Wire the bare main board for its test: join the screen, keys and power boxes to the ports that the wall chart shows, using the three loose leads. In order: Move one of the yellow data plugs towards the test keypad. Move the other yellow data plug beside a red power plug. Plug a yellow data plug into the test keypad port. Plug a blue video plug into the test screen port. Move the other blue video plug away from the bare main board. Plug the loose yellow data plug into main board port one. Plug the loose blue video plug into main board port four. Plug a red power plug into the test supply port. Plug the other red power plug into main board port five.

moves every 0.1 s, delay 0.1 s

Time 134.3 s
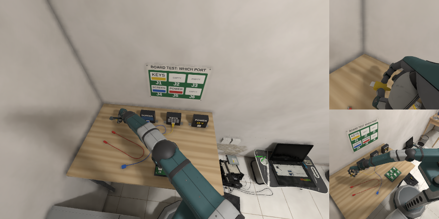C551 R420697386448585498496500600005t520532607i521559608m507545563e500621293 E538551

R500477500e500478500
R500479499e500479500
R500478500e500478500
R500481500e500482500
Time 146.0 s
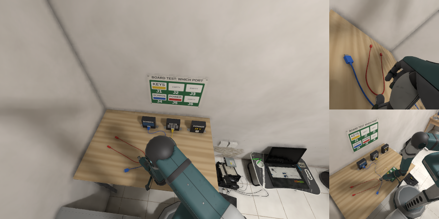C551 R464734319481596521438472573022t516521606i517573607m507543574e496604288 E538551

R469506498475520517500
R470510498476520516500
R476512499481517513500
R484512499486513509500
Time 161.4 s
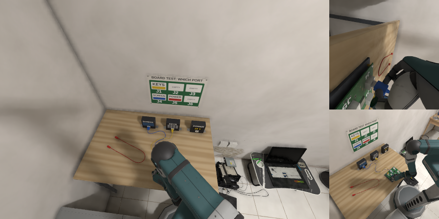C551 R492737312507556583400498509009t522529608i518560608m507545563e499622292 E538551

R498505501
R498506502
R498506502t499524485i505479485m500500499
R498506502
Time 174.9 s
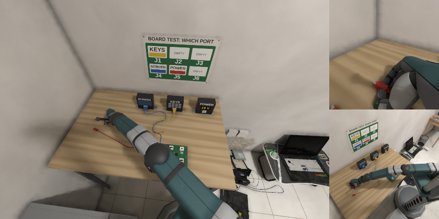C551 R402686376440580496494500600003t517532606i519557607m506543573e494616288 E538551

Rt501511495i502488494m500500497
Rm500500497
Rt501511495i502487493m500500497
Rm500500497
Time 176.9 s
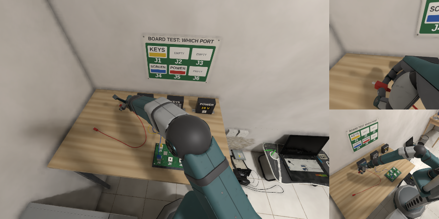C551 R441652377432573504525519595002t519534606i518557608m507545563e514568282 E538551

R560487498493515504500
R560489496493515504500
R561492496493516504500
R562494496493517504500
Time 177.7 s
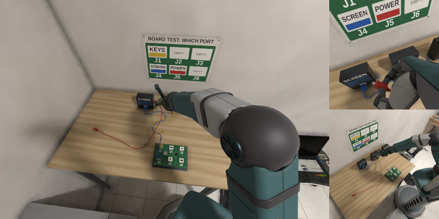C551 R491644373429566524560541569002t519534606i518557608m507545563e535548271 E538551

R561509492494519505500
R560511492494519505500
R560516492494519505500
R559520493495520506500
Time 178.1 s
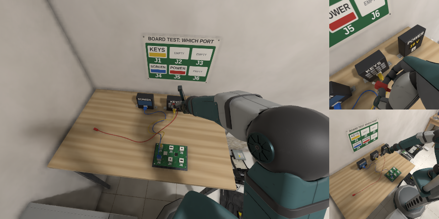C551 R513647371431563536571550549002t519534606i518557608m507545563e543545268 E538551

R557525494495520506500
R555529495495520506500
R553533497495519506500
R551535500496519505500
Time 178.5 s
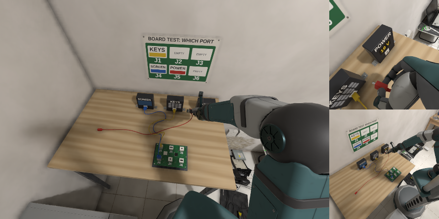C551 R539658368440560553577560520002t519534606i518557608m507545563e550547271 E538551

R546537506497516505500
R540538512498514504500
R531534515498510502500
R521527515499506501500
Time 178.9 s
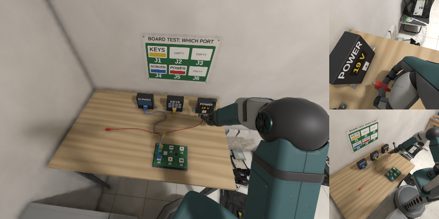C551 R556671369448559562575566500002t519534606i518557608m507545563e556555282 E538551

R512516511
hold
R503500500
hold
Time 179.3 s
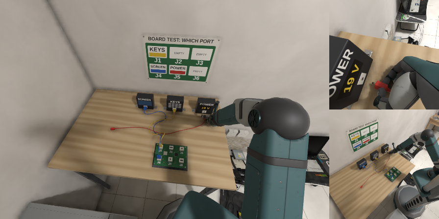C551 R563681375452559565574567494002t519534606i518557608m507545563e559562288 E538551

hold
Rt500511494
R500500501
R501500503502497498500
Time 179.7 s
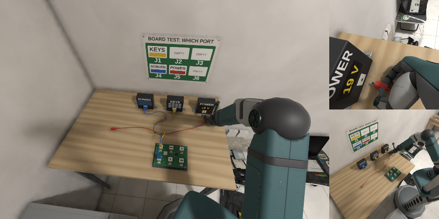C551 R564681375452558566574567494002t519534606i518557608m507545563e559562288 E538551

R501500505504495496500
R501500505503496497500
R500500505
R500500506
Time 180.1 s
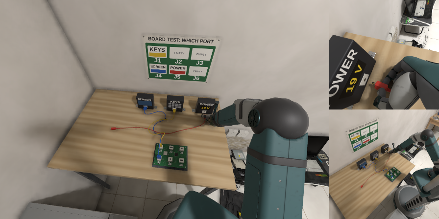C551 R564681377451558565576565500002t519534606i518557608m507545563e559562288 E538551

R501500506
R501500505
R501500505
R501500504
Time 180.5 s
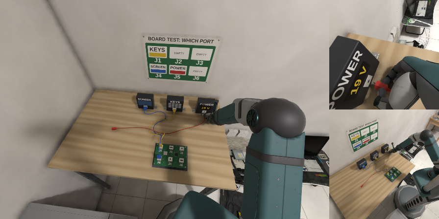C551 R564681379451558565576564500002t519534606i518557608m507545563e560564289 E538551

R501500503
R500499503
R500499503
R500500503
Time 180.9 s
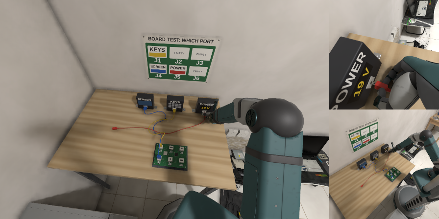C551 R565681381451558565576564500002t519534606i518557608m507545563e560564290 E538551

R501500503
R501499503
R500500503
R500500504
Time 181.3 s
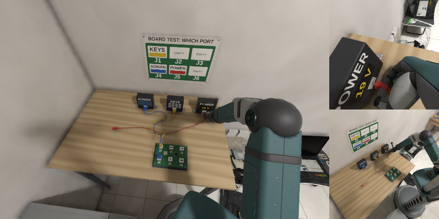C551 R565681382451558565576565500002t518534606i518557608m507545563e560565290 E538551

R501499504
R501499505
R500499506t500510495
R500499506
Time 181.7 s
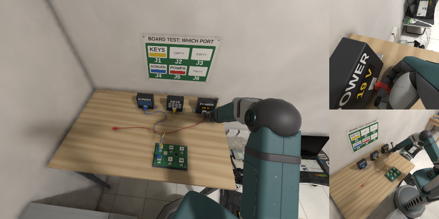C551 R565681382451558565576565500002t517534606i518557608m507545563e560565291 E538551

R500500500
hold
hold
hold
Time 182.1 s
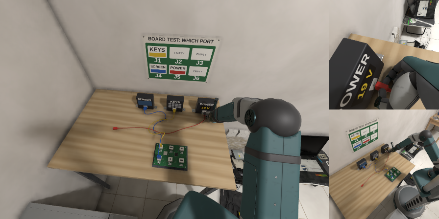C551 R565681382451558565576565500003t517534606i518557608m507545563e560565291 E538551

hold
hold
R500499501
R500498501t500505498i501493496
R500497501t500499500i500500501
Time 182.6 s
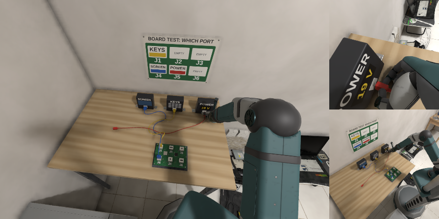C551 R565681382451558565576565500003t517534606i518557608m507545563e560565291 E538551

Rt500497500i500502500
R499499500t500495502i500504500
R498499495t500494501i499507499m500499503
R498500490t500497499m500500506
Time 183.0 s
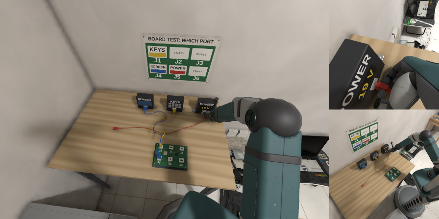C551 R565681383451558565576565500007t517531607i518559608m507545563e560565290 E538551

R498500487500499500500t501501499m500500506
R497501488i500501500m500500506
R498501492m500499505
R499500497500500500500
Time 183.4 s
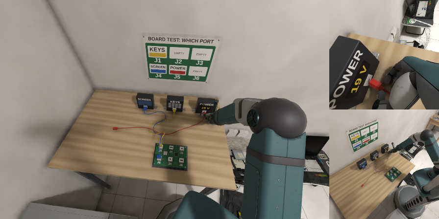C551 R564681378451558565577564501011t517528607i517565608m507544569e559563289 E538551

Ri500499500m500500502
hold
Rm500500501
hold
R499501500
R498501501
R497501501501499500500t500505500i501495500
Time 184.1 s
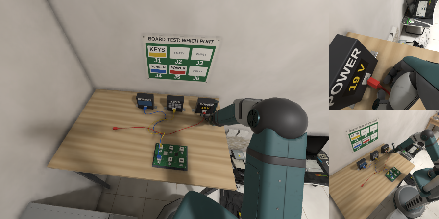C551 R563681377451558565577564501009t518530607i518564608m507543574e559562288 E538551

hold
R499501500500500500500i501495500
Ri500495500
Rt500501499i500495500
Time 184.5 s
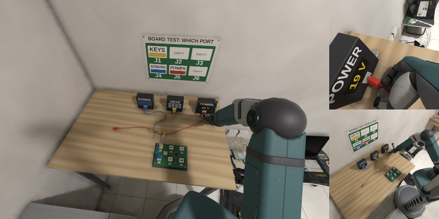C551 R563681378450558565577564502002t518534607i519559608m507543574e559563289 E538551

Rt500497500i500495500
Ri501495500
Rt500501499i500498499m500501500
Rt500504499m500501498
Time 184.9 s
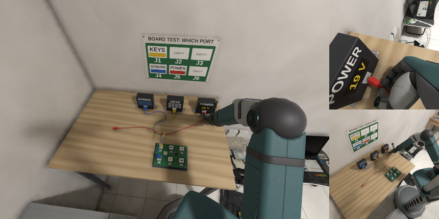C551 R563681378450558565577564502000t518533607i519553608m507543574e559563289 E538551

Ri500499499m500500497
Rm500500497
Rm500500497
R499500501t500502499i500498499
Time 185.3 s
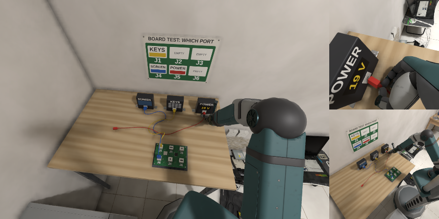C551 R563681377450558565577564502000t518536606i519553608m507543571e559563289 E538551

R500500504
R502500505
R504500505500501500500
R505500506
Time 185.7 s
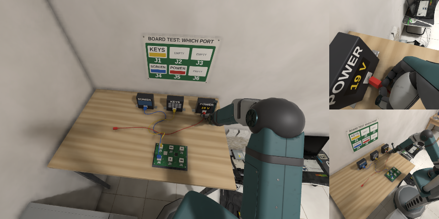C551 R563681378450558565577564501000t517537605i519552607m507543569e559563289 E538551

R503500507
R501500507
R500500508
R500500509
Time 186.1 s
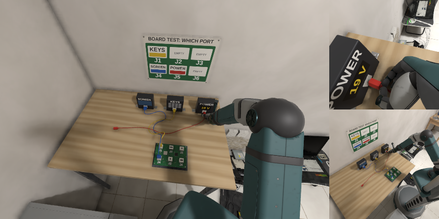C551 R564682379451558565577564501000t517537605i519552607m507543568e560564290 E538551

R499499509
R499499510
R499500508
Rm500501500
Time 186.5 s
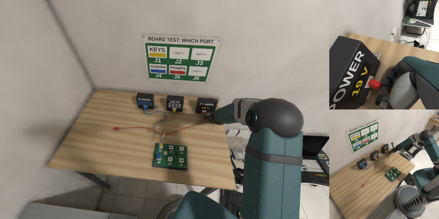C551 R565682380451558565577564500000t517537605i519552606m507543568e560564290 E538551

hold
hold
R499499506t501500501i500501501
R498499504t501496502i499507502m500500502
R498499502t500491502i498514502
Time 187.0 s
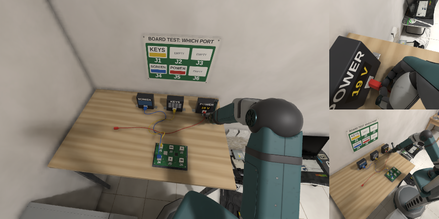C551 R565682380451558565577564500000t517537605i519552606m507544568e560565291 E538551

R498500500t500490501i498516501m500500502
Ri498514501m500500502
R499500499m499500505
R502498497i499508502
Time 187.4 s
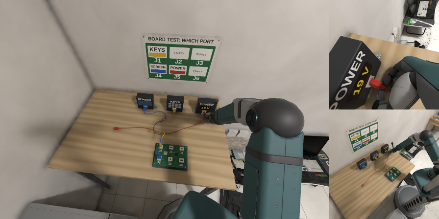C551 R564681380451558565577564501012t517527606i518564606m507544570e560564290 E538551

R505496495500501500500
R508491492500502500500i499505501
R509487491500503500500
R508488492i500498500
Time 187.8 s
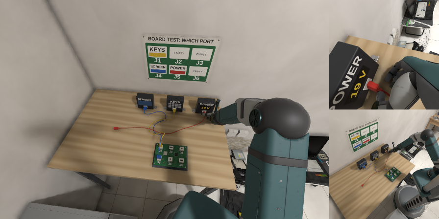C551 R567679378452558566577564500016t517526606i517571608m506544574e560562287 E538551

R507491494500501500500i501496500
R504495497
Ri500498500
hold
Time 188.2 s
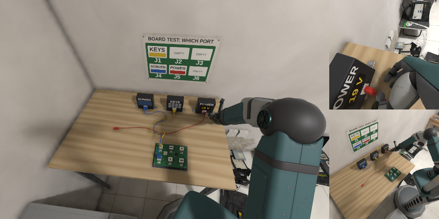C551 R569675375453558567577564498015t517526606i517569608m506544575e561558284 E538551

hold
R500499500
R500496500e500496500
R500491500e500491500
R500487500e500486501
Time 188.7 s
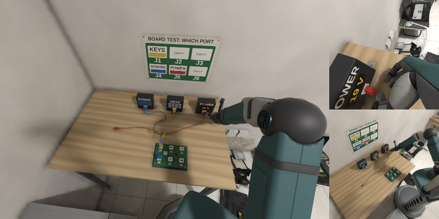C551 R569674375453558567577564498015t517526606i517568608m506544575e561558284 E538551

R500483499e500482501
R500479499e500479500
R500475500e500477498
R501473500e500476497
